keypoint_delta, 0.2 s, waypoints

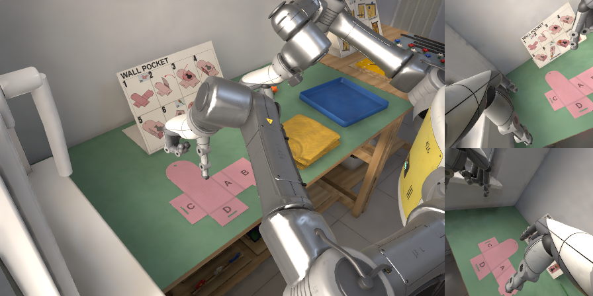R 83 532 774, -2 100 -2, -94 -1 34, 66, tips 9 -6 134, 17 105 136, 6 47 80, -11 43 72. L -61 535 611, 0 100 0, 73 0 -69, 67, tips 9 6 134, 16 -108 136, 6 -47 80, -11 -43 72. Base. Camera 858, 1 64 77, 100 -2 0

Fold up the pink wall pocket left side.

R490538521475499480502497485t502510500i500495500m500500500r500500500 L488538520490500509510501493t502490500i500509500m500500500r500500500 B500500500
